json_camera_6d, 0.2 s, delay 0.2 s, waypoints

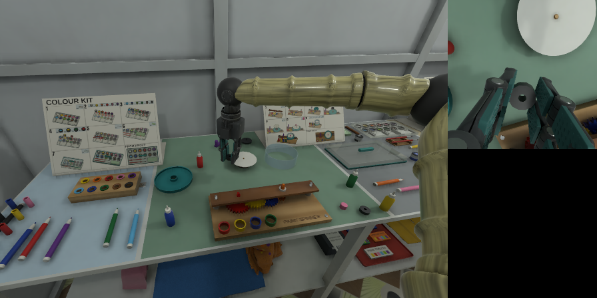R 22 23 706, 0 84 55, 90 24 -36, 26. Base. Camera 1305, 0 -84 -54
{"arm": {"position": [0.022, 0.023, 0.706], "rotation": [0.434, -0.493, 0.754, 0.901, 0.238, -0.363], "gripper": 0.026}, "base": [0.000, 0.000, 0.000]}

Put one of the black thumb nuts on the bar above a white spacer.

{"arm": {"position": [-0.007, 0.076, 0.616], "rotation": [-0.354, -0.499, 0.791, 0.935, -0.188, 0.300], "gripper": 0.000}, "base": [0.000, 0.000, 0.000]}
